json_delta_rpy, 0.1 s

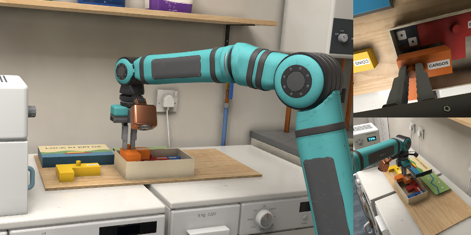R 785 131 98, 1 0 -100, -27 -96 -1, 13. Base. Camera -343 864 428, 77 -62 -17, -62 -78 6

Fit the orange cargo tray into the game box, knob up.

{"arm": {"position": {"x": 0.4, "y": 0.2, "z": -9.4}, "grip": 0.08}}
